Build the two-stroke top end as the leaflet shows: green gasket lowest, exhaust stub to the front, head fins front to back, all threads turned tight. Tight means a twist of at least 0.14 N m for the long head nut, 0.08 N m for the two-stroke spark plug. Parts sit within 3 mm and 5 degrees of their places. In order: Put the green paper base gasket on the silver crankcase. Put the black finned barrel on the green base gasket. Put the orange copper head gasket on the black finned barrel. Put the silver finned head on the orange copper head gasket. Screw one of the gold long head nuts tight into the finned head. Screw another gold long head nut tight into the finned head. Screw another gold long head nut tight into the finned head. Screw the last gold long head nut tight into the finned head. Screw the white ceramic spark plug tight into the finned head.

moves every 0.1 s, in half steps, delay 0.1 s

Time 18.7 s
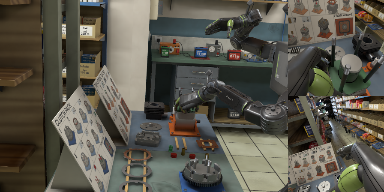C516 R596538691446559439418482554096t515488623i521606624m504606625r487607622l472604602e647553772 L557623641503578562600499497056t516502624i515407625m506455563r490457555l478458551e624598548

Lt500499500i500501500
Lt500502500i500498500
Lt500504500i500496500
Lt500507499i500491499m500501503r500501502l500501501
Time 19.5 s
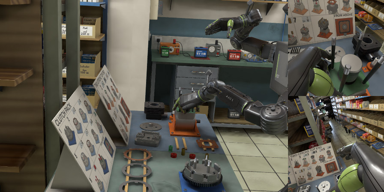C516 R596538691447559439418482554096t515488623i521606624m504606625r487607622l472604602e647553772 L557623641503578562600499497068t516510624i515397624m506457570r490459560l478460555e624598548

Lm500500503l501501504
Lm500500502r500499503l501500503
Lr500500502
Ll500500501
L502496498r500501501
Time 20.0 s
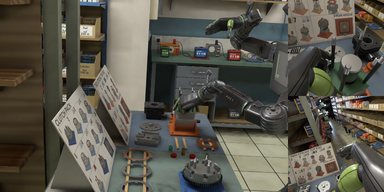C516 R596538691447559439418482554096t515488623i521606624m504606625r487607622l472604602e647553772 L557623641503578562600499497067t515509624i515397625m506457574r490459565l479461559e624598548

L502486492
L502470480r500501501
L502456472
L502444468
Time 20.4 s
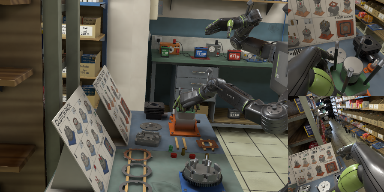C516 R595538691447559439418482554096t515488623i521606624m504606625r487607622l472604602e647553772 L557619639503578562600499497067t515509624i515397625m506457574r490460566l479461560e624597547

L500430466
L500418462
L500416464
L502428470e496456482
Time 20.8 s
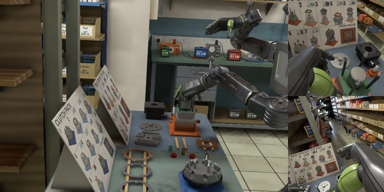C516 R596538691447559439418482554096t515488623i521606624m504606625r487607622l472604602e647553772 L557603631502578563600499498067t515509624i515397625m506457574r490460566l479461560e624590542

L502450480e498470488
L502476490
hold
hold
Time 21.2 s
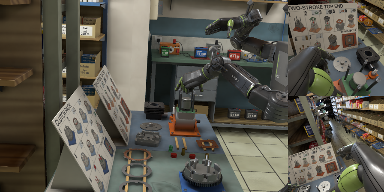C516 R596538691446559439418482554096t515488623i521606624m504606625r487607622l472604602e647553772 L557595628503578563600499497067t515509624i515397625m506457574r490460566l479461560e624584539

hold
R486518500502506494500t500505501i500495501m500494500r500494500l500496502 L502500472500498508500
R466540502502512488500t500512501i500488501m500488500r500488500l500491505 L502500442502496516500
R448560502502518482500t500512501i500486501m500488500r500488500l500493504 L502502416502492522500
R440570504504522478500t500512500i500489500m500488500r500488500l501494503 L504504402502492524500
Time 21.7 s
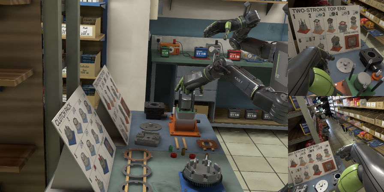C516 R592542692447561442420485558090t515494624i521599626m504600625r488600622l472600605e644554771 L556595622497578563600504499067t515509624i515397625m506457574r490460566l479461560e629584535

R436574504506522478500t500512500i500489500m500488500r500488500l501490503 L504504396504492526500
R436576506506522478500t500512500i500489500m500488500r500488500l500489502 L502504396504492528500
R436576508504524478500t500506500i500498500m500499500r500495500 L502504398504490528500
R436576508504524478500t501519498i500491499m500495499r500496500l500495500 L502504400504490526500
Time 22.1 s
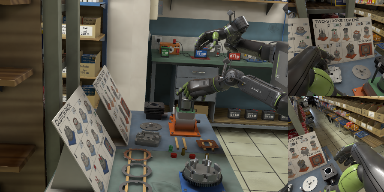C516 R578559693449572452428495569058t515510624i521583626m504584625r488584622l473587609e635559766 L556596601479574564597523506067t515509624i515397625m506457574r490460566l479461560e647583522

R436576510504524478500t500503500i500497500m500498500 L502506400502492526500
R434574510502522478500t501517497i500488498m500491499 L502506402502492526500
R434574510500522478500t499493500i500502500m500499500 L502502418502492524500
R436576508498522478500 L502500440502494518500
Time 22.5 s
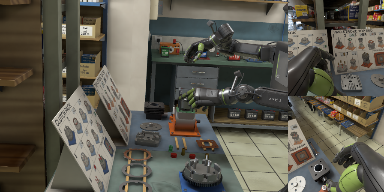C516 R564576695455581462441505581040t516522624i521575625m504579625r488580622l473582609e627564759 L555598579461567563590542512067t515509624i515397625m506457574r490460566l479461560e662575515

R436576510496524478500 L502500468
R434576512496524478500
R434574512494522480500
R436576512492522480500
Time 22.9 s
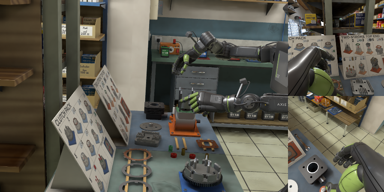C516 R550593697464587467457516589050t514515624i521579625m504580625r488580622l473582609e620569751 L554598570454563563586549515067t515509624i515397625m506457574r490460566l479461560e667572513

R436576512492522480500
R436574512492522480500
R434574510492522480500
R436572510492522480500
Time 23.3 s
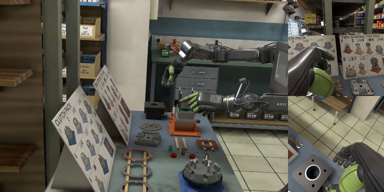C516 R535610700473590467476526593050t514514624i521579625m504580625r488580622l473582609e613573740 L554598570454563563586548515067t515509624i515397625m506457574r490460566l479461560e667572513

R448560508494520484500
R462542508494514490500
R480520506496508496500
hold
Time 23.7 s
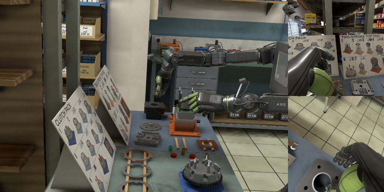C516 R524624701480592466492533594050t514514624i521579625m504580625r488580622l473582609e606575725 L554598570454563563586548515067t515509624i515397625m506457574r490460566l479461560e667572513

L504496504500500502500
hold
hold
hold
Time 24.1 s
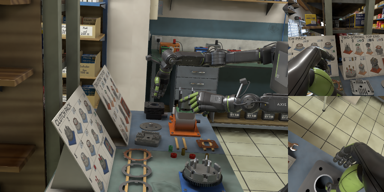C516 R523625702480592466494534594050t514514624i521579625m504580625r488580622l473582609e606575724 L554598570454562563586549515067t515509624i515397625m506457574r490460566l479461560e667572513

hold
L504498506
R504494502 L504498508
L504498508500500500500
hold
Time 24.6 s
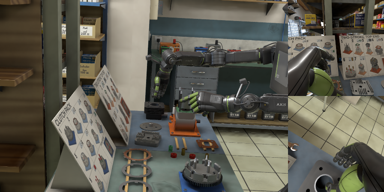C516 R523624702480592466494534594050t514514624i521579625m504580625r488580622l473582609e606575724 L554598570454562563586549515067t515509624i515397625m506457574r490460566l479461560e667572514

L502498502
hold
R504508502
R504528502500500498500
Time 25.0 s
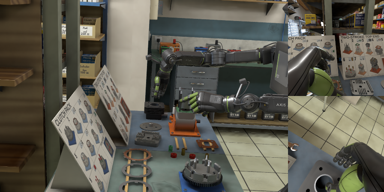C516 R523624702480592466494534594050t514514624i521579625m504580625r488580622l473582609e606575724 L554598570454562563586549515067t515509624i515397625m506457574r490460566l479461560e666572514

R502544502
R502548502
R504544502
R502534504
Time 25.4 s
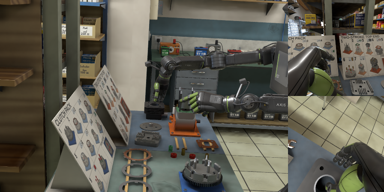C516 R523634701481592466494534594050t514514624i521579625m504580625r488580622l473582609e606578722 L554598570454562563586549515067t515509624i515397625m506457574r490460566l479461560e666572514

R502522502
R504508502
hold
hold
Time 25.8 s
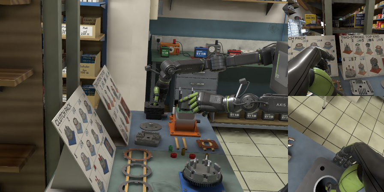C516 R523638702481592466494534594050t514514624i521579625m504580625r488580622l473582609e606580721 L554598570454562563586549515067t515509624i515397625m506457574r490460566l479461560e666572514

R502498502t501505500i500495500m500496500r500495500l500495500
hold
Rt500505500i500495500m500496500r500495500l500495500
Rt500503500i500495500m500496500r500495500l500495500
Rt500503500i500495500m500496500r500495500l500495500
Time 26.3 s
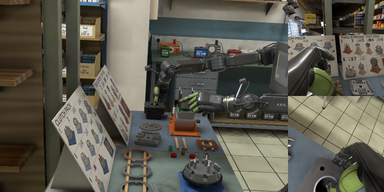C516 R523638702481592466494534594041t515519624i521574625m504576625r488575622l473577609e606580721 L554598570454562563586549515067t515509624i515397625m506457574r490460566l479461560e666572514

Ri500495500m500496500r500495500l500495500
Rt500503500i500495500m500496500r500495500l500495500
Rt500503500i500501500m500496500r500495500l500495500
Rt500503501i500501500m500496501r500495500l500495500
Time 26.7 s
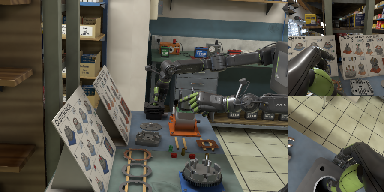C516 R523638702481592466494534594033t515522624i521569626m504571625r488569622l472570609e606580721 L554598570454562563586549515067t515509624i515397625m506457574r490460566l479461560e666572514

R504498500500498500500t500503501m500496501r500500499l500495500
Rt500504500m500501500r500500499l500495500
R502498500t501512497i500493498m500496498r500497499l500499500
Rt502528490i499484496m500491496l500501500
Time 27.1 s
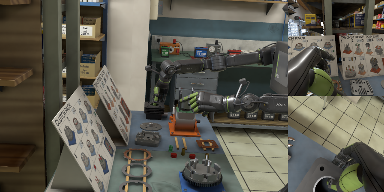C516 R523638702481592466493533594030t515525625i521570626m504569626r487568621l472564609e606580722 L554598570454562563586549515067t515509624i515397625m506457574r490460566l479461560e666572514

Rt504540481i499477492m500486494r501494498l500502500
Rr501493498
Rt505539481i500477492m501485495l500499500
hold
